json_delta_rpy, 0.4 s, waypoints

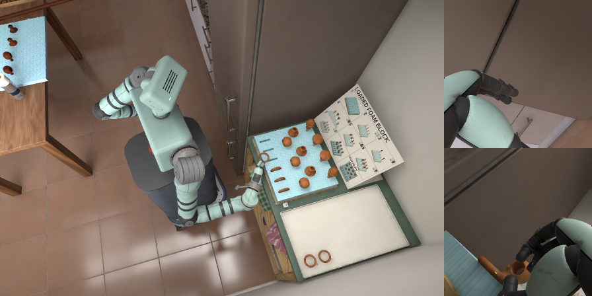R 368 -247 899, 65 55 -53, 40 34 85, 10, tips 15 23 90, 15 56 92, 6 36 62. L 82 384 692, 17 29 -94, -98 8 -16, 81, tips 13 10 103, 18 -89 104, 3 -90 105. Base. Camera 9 -649 2216, 15 39 -91, 90 -43 -3

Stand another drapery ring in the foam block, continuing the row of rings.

{"right": {"position": {"x": 19.4, "y": 15.8, "z": -15.4}, "grip": 0.14, "middle": {"middle_x": 0.0, "middle_y": 0.0, "middle_z": 0.1}}, "left": {"position": {"x": 0.2, "y": 0.0, "z": 0.0}}, "base": {"forward": 0.0, "left": 0.1, "turn_left": 0.0}}
